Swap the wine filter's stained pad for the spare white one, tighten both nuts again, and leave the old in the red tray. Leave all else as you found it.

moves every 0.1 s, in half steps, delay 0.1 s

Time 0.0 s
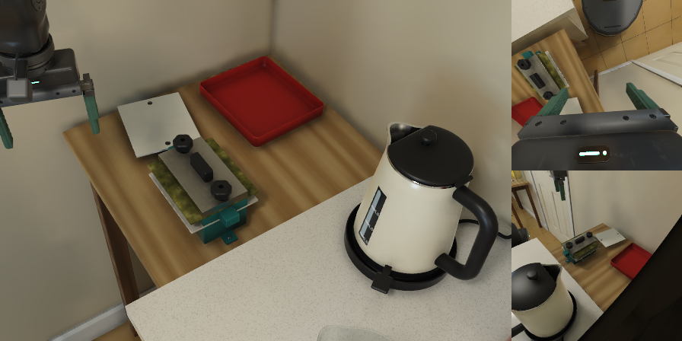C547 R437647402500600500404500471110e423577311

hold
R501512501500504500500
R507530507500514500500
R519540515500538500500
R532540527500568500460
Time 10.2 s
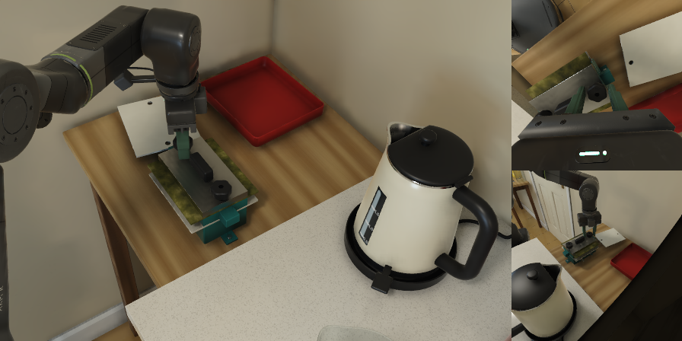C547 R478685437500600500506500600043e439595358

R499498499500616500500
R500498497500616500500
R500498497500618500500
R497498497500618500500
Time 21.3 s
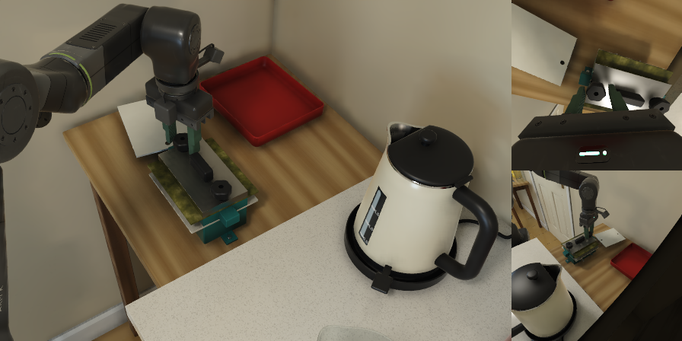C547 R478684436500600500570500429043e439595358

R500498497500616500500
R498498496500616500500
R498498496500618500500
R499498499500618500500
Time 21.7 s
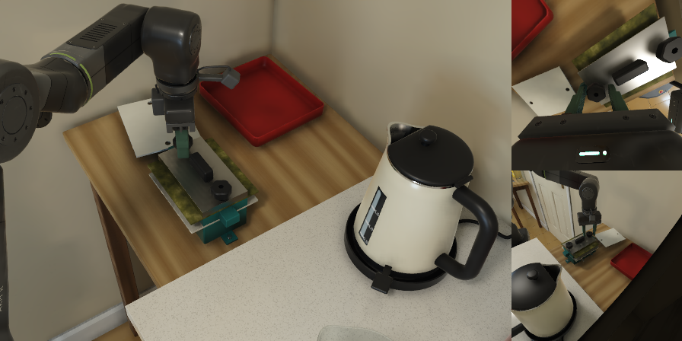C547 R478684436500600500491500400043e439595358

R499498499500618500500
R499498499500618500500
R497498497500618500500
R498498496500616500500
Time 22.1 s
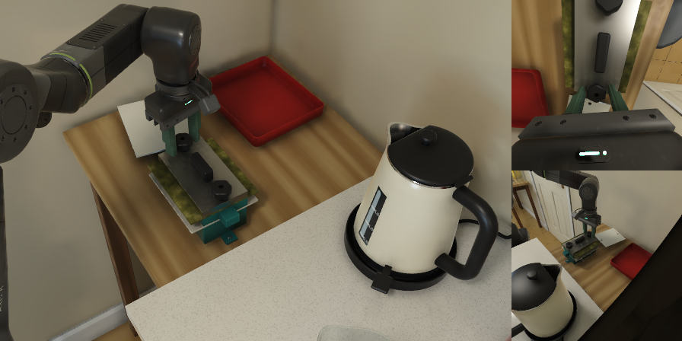C547 R478685437500600500417500445043e439595358

R500498497500616500500
R500498497500618500500
R499498499500618500500
R497496497500618500500
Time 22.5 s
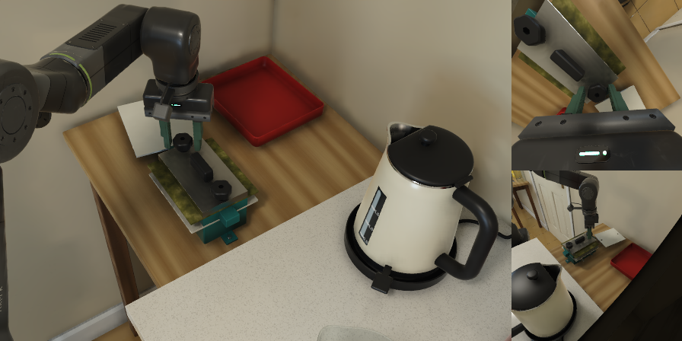C547 R479685437500600500404500529043e439595358

R497498497500618500500
R498498496500618500500
R500498497500616500500
R499498499500616500500
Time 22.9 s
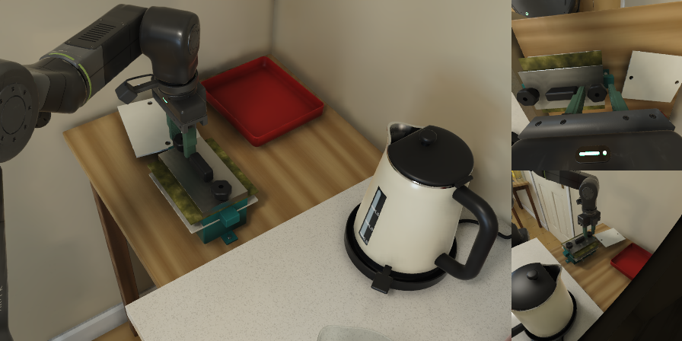C547 R478685436500600500462500593043e439595358

R499498499500618500500
R497498497500618500500
R498496496501618499500
R498496496501618499500
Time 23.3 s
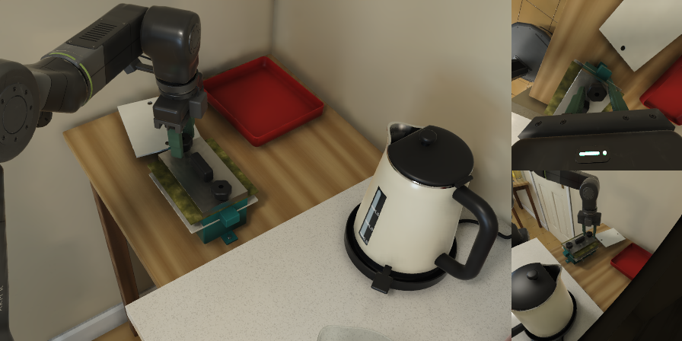C547 R478685437500600500548500588043e439595358

R499498499501616501500
R499500499501616501500
R500498497500610500483
R498496496500570500500
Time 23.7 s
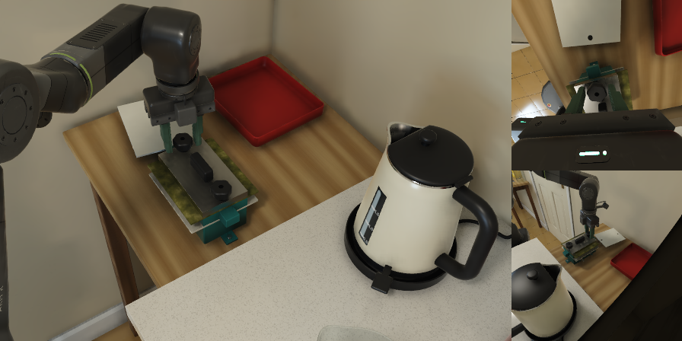C547 R478685437500600500598500519043e439595358

hold
hold
hold
R499498499
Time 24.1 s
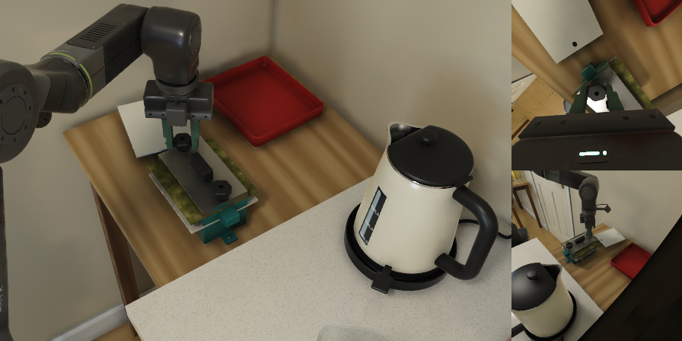C547 R478684436499600500600501499033e439595358

hold
R499498499501500499492
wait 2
R499498499500452500500
R499498499501402499500
R499498499501384499500
R499498499501382499500
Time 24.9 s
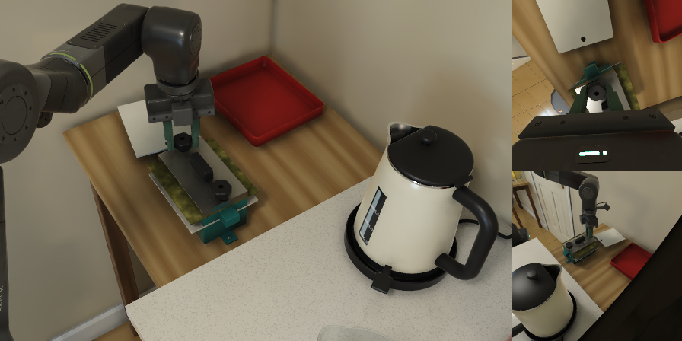C547 R479684436500600500590500544033e440595358

R497498497501382499500
R497498497501382499500
R497498497501382499500
R496498496500382500500
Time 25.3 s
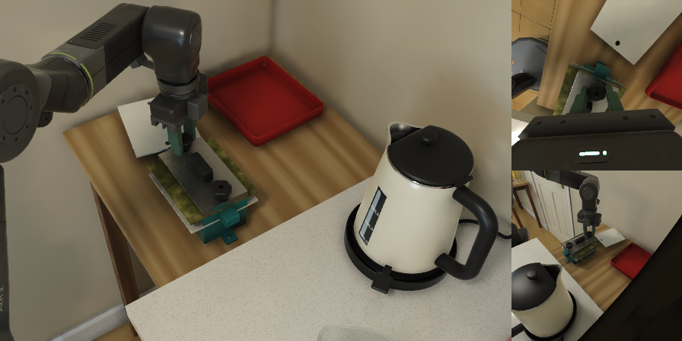C547 R479684437500600500523500597033e439595358

R496498496500382500500
R496498496500382500500
R497498494500382500500
R497498494500382500500
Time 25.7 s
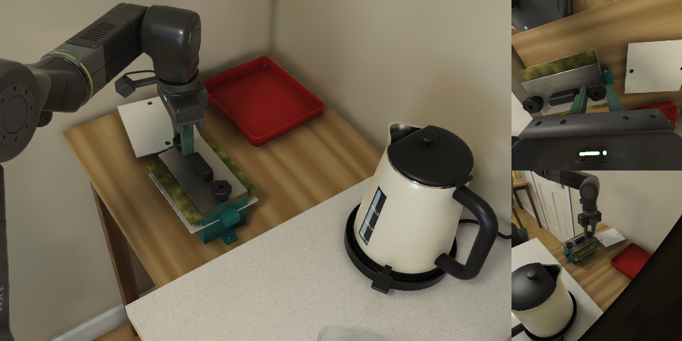C547 R479684437500600500439500579033e439595358

R496498493500382500500
R496498493500382500500
R498498493499382501500
R498498493499384501500
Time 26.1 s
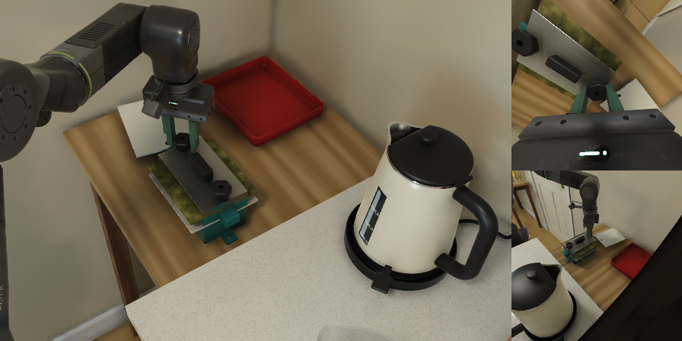C547 R478684437501600500400501502033e439595358

R498498493500384500500
R498498493500382500500
R498498493499382501500
R500498494499382499500
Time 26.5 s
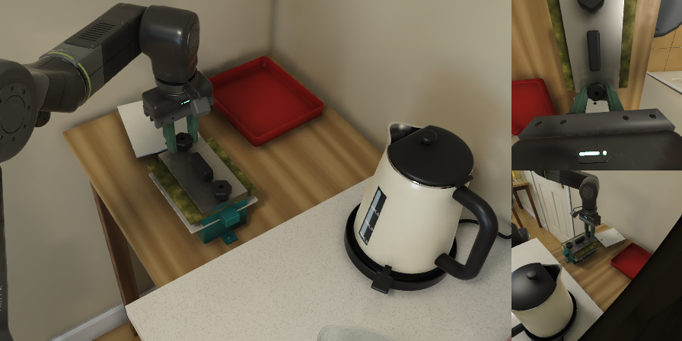C547 R478684437500600501435501424033e439595358

R500498494500382500500
R500498494500382500500
R501498496499382499500
R501498496499384499500
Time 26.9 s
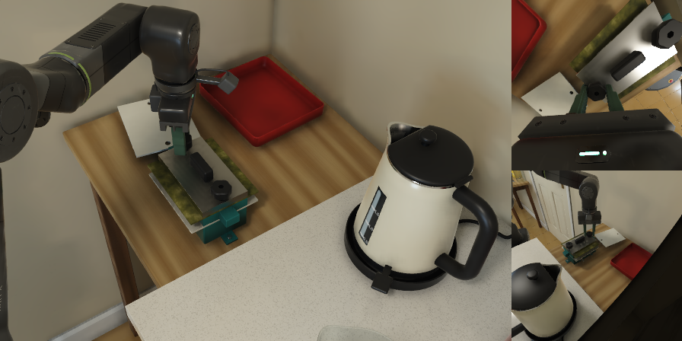C547 R478684437500600501518501402033e439595358

R501498496500384500500
R501498496500390500510
R500498497501430499500
hold
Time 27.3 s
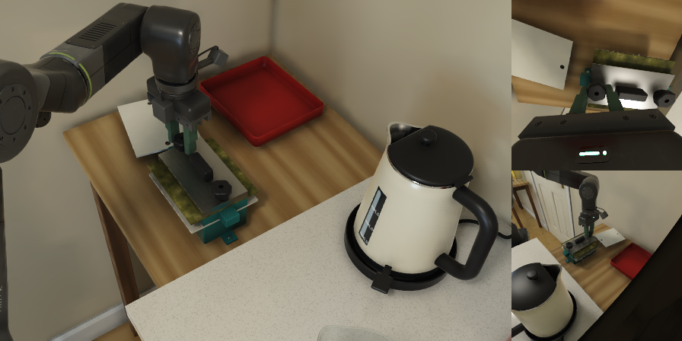C547 R478684436500600500584500445033e439595358

hold
hold
R500498497500500500500
R500498497500506500500
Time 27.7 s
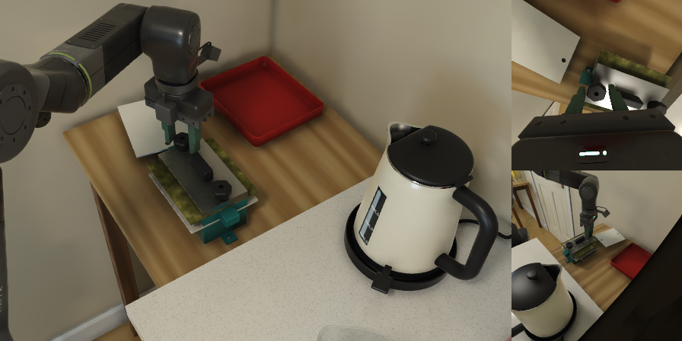C547 R478684437500600500586500449043e439595358

R499498499500544500500
R497498497500584500500
R498498496500600500500
R498496496500602500500
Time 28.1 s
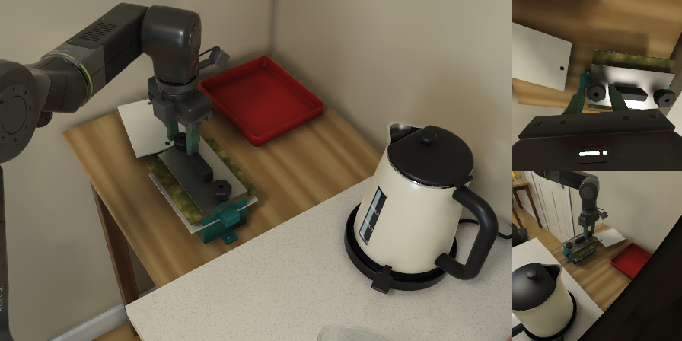C547 R478684437500600500558500418043e439595358

R499498499500604500500
R499498499500604500500
R499498499500604500500
R500498497500604500500
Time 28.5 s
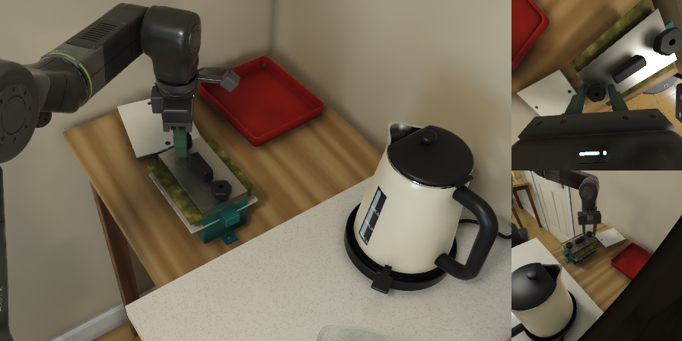C547 R478684437500600500484500401043e439595358

R498498496500604500500
R498498496500604500500
R497496497500604500500
R499498499500604500500
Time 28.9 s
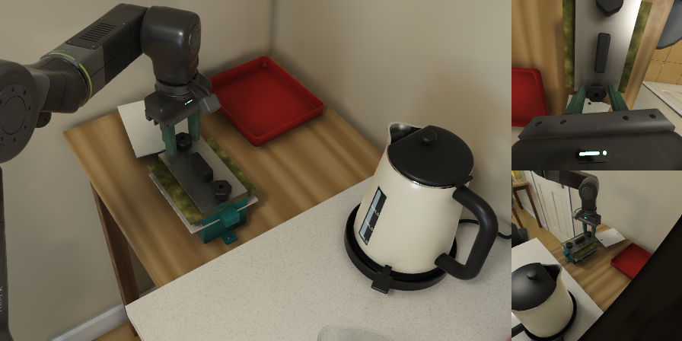C547 R478684436500600501419500442043e439595358

R499498499500604500500
R500498497500604500500
R498498496500604500500
R497498497500598500483
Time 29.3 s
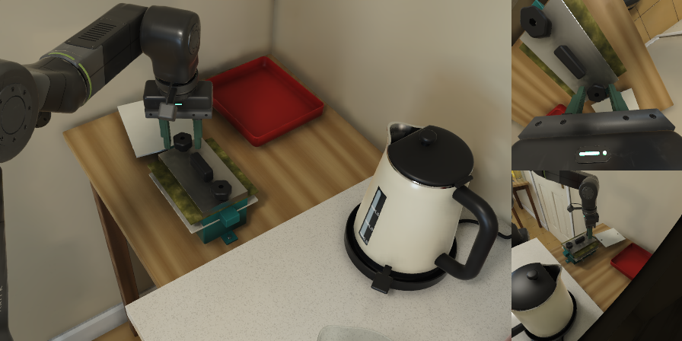C547 R479684437500600500401500516043e439595358

R499498499500560500500
R499498499500520500500
hold
R498496496500500500500
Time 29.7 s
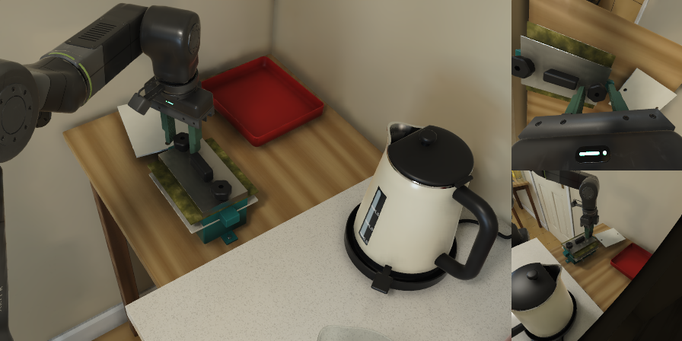C547 R478684437500600500414500551034e439595358

hold
hold
R498496496500500500492
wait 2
R498496496500456500500
R498496496500412500500
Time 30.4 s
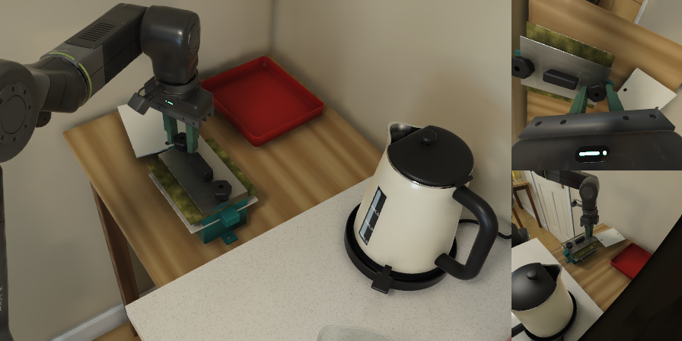C547 R478684437500600500408500540033e439595358

R498496496500396500500
R498496496500396500500
R498496496500394500500
R498496496500394500500
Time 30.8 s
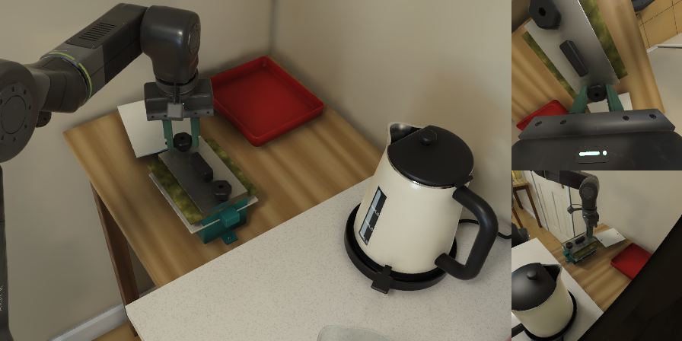C547 R478684437500600500407500464033e439595358

R498496496500394500500
R498496496500394500500
R498496496500394500500
R498496496500394500500
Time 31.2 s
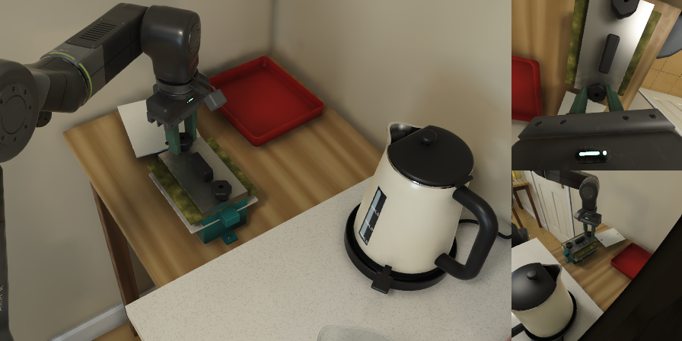C547 R478684437500600500459500409033e439595358

R498496496500394500500
R498496496500394500500
R498496496500394500500
R498496496500394500500
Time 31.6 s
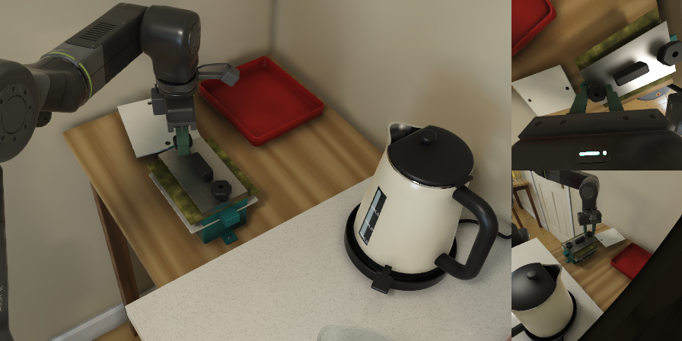C547 R478684437500600500536500407033e439595358

R498492496500394500500
R498490496500402500500
R498492496500440500500
R498496496500478500500
